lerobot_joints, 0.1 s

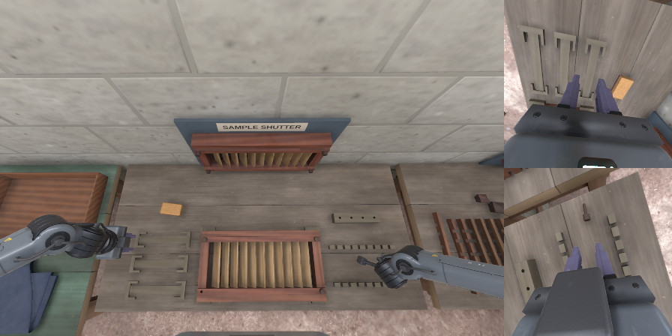R joints 48 71 -123 105 -36 -56 -141, 144 -530 77, 0 -54 -84, -99 12 -7, 29. L joints 36 87 -83 119 -48 -24 23, 232 435 172, 0 2 -100, 100 -1 0, 32. Torso joints 635. Base. Head 0 69. Camera 216 0 942, 36 0 -93, 0 -100 0
{"right_j1.pos": 47.7, "right_j2.pos": 71.1, "right_j3.pos": -123.4, "right_j4.pos": 104.7, "right_j5.pos": -35.5, "right_j6.pos": -56.3, "right_j7.pos": -140.8, "right_grip.pos": 31, "left_j1.pos": 35.5, "left_j2.pos": 87.1, "left_j3.pos": -83.0, "left_j4.pos": 119.1, "left_j5.pos": -47.9, "left_j6.pos": -24.0, "left_j7.pos": 22.6, "left_grip.pos": 34, "t1.pos": 635.2, "forward.pos": 0.0, "left.pos": 0.0, "turn_left.pos": 0.0, "pan.pos": -0.1, "tilt.pos": 68.8}

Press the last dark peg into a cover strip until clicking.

{"right_j1.pos": 46.6, "right_j2.pos": 70.0, "right_j3.pos": -123.6, "right_j4.pos": 98.3, "right_j5.pos": -38.9, "right_j6.pos": -57.2, "right_j7.pos": -141.5, "right_grip.pos": 31, "left_j1.pos": 35.5, "left_j2.pos": 87.1, "left_j3.pos": -83.0, "left_j4.pos": 119.1, "left_j5.pos": -47.9, "left_j6.pos": -24.0, "left_j7.pos": 22.5, "left_grip.pos": 34, "t1.pos": 635.2, "forward.pos": 0.1, "left.pos": 0.0, "turn_left.pos": 0.0, "pan.pos": -0.1, "tilt.pos": 68.8}
